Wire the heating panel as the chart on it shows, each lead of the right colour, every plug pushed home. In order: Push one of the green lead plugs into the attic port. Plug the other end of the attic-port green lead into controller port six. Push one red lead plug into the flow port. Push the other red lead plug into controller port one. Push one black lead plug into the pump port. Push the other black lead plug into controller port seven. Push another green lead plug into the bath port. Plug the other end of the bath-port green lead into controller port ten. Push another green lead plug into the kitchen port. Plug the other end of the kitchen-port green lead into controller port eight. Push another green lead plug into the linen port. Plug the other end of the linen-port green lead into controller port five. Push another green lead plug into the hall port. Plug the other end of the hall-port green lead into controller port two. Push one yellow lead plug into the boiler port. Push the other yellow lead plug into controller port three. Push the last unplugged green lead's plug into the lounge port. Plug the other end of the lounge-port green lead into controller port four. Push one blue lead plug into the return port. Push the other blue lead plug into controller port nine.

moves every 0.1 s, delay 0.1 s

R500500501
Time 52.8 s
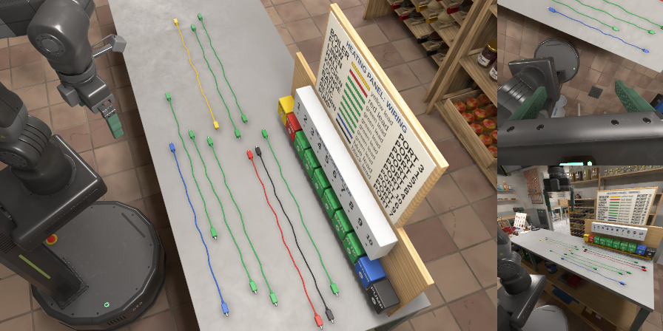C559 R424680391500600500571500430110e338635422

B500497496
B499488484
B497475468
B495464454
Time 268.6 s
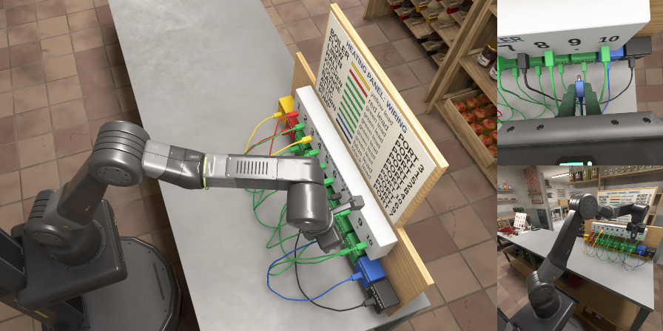C559 R553741351538592513533500406013e441677367

R509503505
hold
hold
R499499501
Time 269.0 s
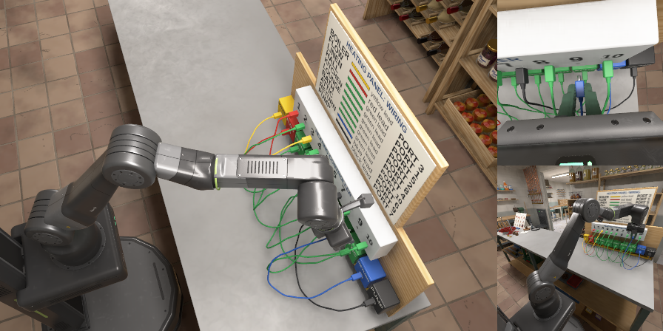C559 R556742352539591514533500406013e443679367

R500499501
R504499502
R508499504
R509499504
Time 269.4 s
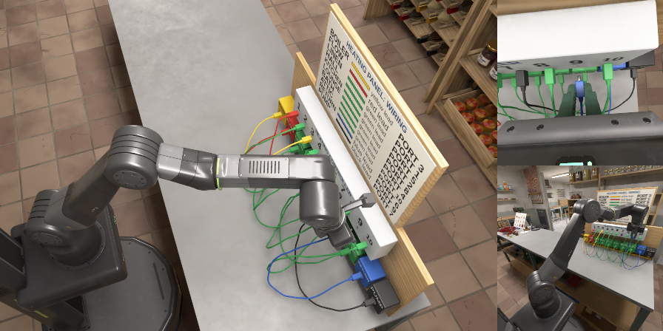C559 R558742353538591514533500406013e445681367

R507499504
R505499503
R504498503
R506499503500500499500
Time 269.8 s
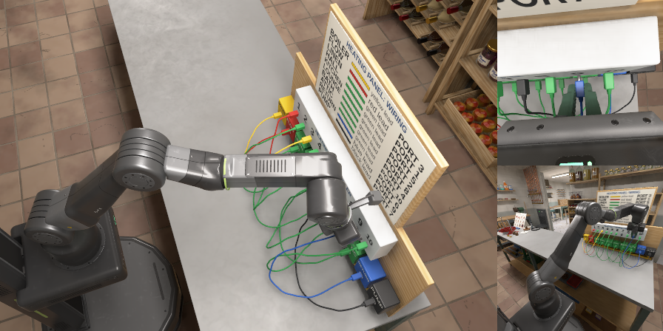C559 R561742354538592514533500406013e448683368

R507500503
R508500504501500498500
R509500504501500497500
R507500503
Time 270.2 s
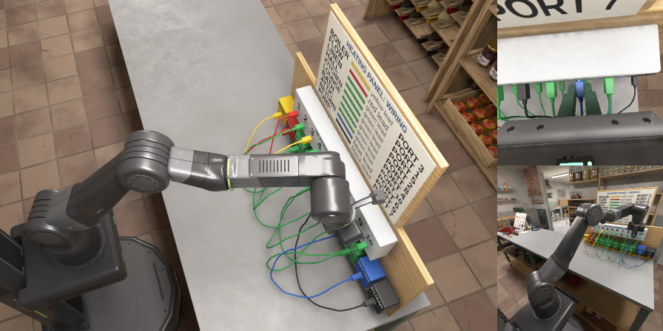C559 R562742355538591514533501406013e450685368

hold
hold
R503500502500500498500
R500500501500500499513
hold
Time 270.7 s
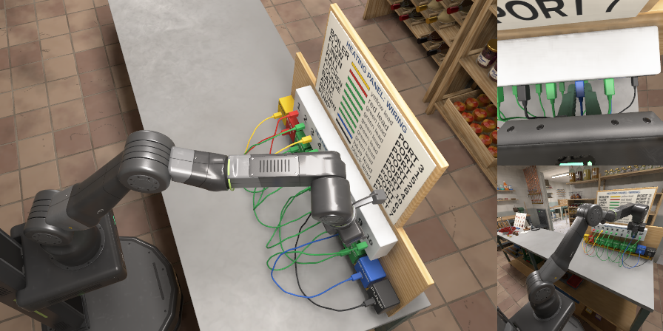C559 R562742355538591514533500406013e449685368

R500500501
R500500501500500499500
hold
hold
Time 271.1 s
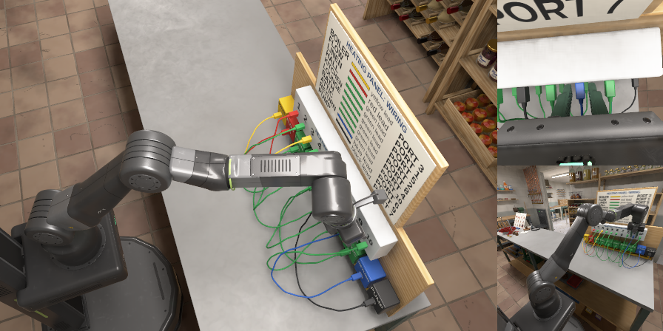C559 R563742355538591514533500406026e449685368

R497496500
R495492499
R491486498
R482479495
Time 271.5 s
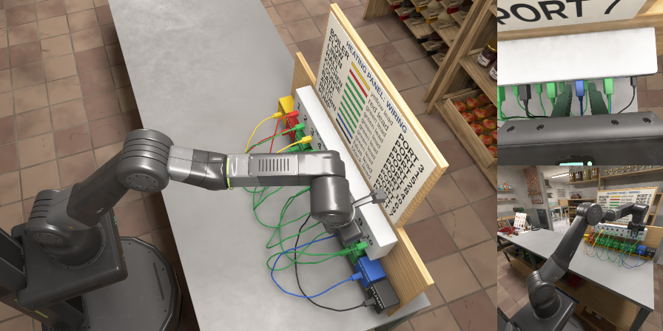C559 R561739354539591514533500406026e447683368

R473474493500500500540
R461477496501500498540
R452486501501500496540
R447493505502500494540
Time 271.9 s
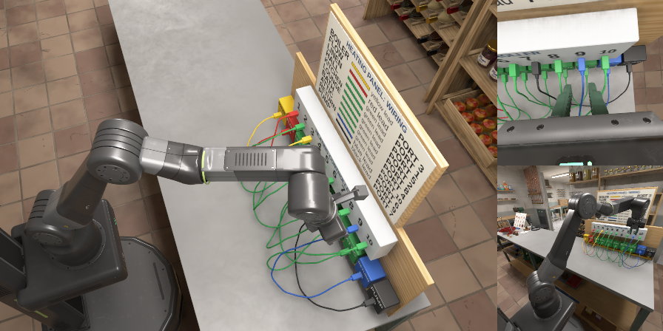C559 R545731352542590515533500406047e431670367

R447499508502500493540
R447503509502500493540
R447504510503500493540
R446503510503500494538
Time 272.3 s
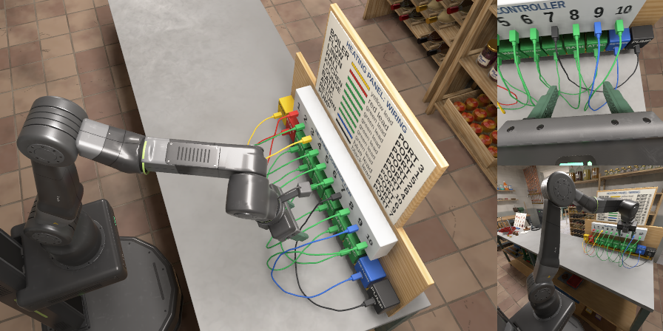C559 R523732356552584518533500406093e406658369

R447502509502500494500
R453502508502500494500
R461502507502500495500
R471502506501500497500
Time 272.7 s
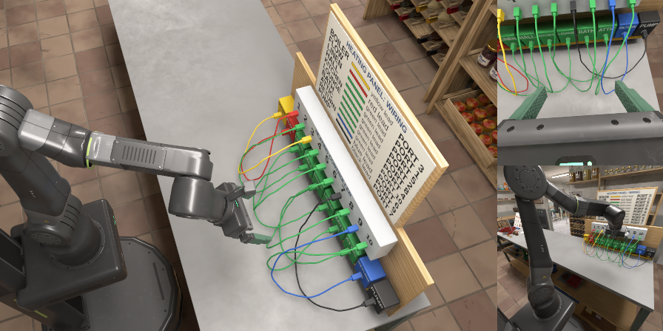C559 R502733359559578521533500405110e384653371

R479502504501500498500
R489501503
hold
hold
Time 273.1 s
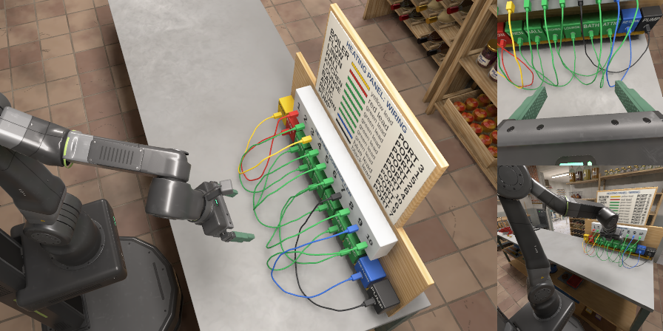C559 R497733360561576521533500405110e378652371

hold
hold
hold
hold
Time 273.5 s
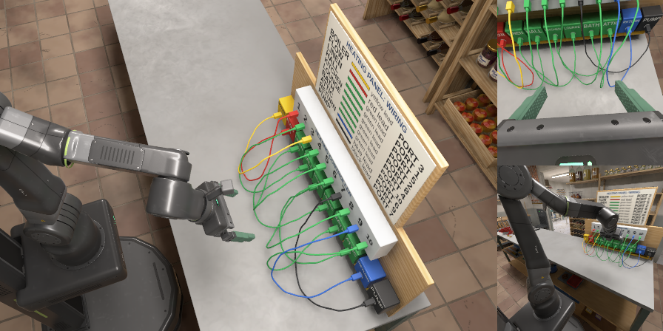C559 R497733360561577521533500405110e378652371

hold
hold
hold
hold
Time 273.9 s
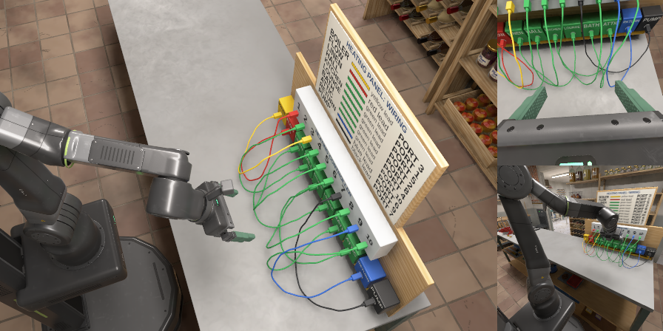C559 R497733360561577521533500405110e378652371

done
